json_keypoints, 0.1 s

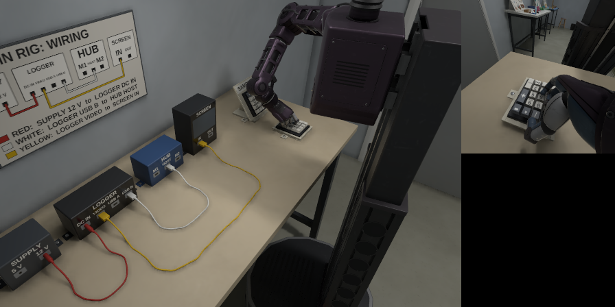R 240 -301 41, -5 -53 -85, -95 30 -13, 34, tips 13 9 92, 11 74 96, 5 36 62, -8 33 55, -18 33 50. Base. Camera 42 774 730, 29 -72 -63, -93 -38 0
{"arm": {"points": [246.2, -237.8, 142.9, 265.1, -309.2, 44.6, 214.3, -293.2, 37.8], "thumb": [13.0, 8.9, 91.7], "index": [11.5, 73.9, 95.7], "middle": [5.2, 36.5, 62.4], "ring": [-8.0, 33.5, 55.1], "little": [-17.8, 32.7, 50.0]}, "base": [0.0, 0.0, 0.000]}

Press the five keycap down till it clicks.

{"arm": {"points": [293.2, -227.1, 161.5, 309.2, -298.2, 61.8, 253.9, -280.9, 57.5], "thumb": [13.1, 7.8, 91.6], "index": [9.5, 79.0, 93.7], "middle": [5.2, 36.5, 62.5], "ring": [-8.1, 33.5, 54.6], "little": [-17.5, 32.8, 49.4]}, "base": [0.1, -0.1, 0.000]}
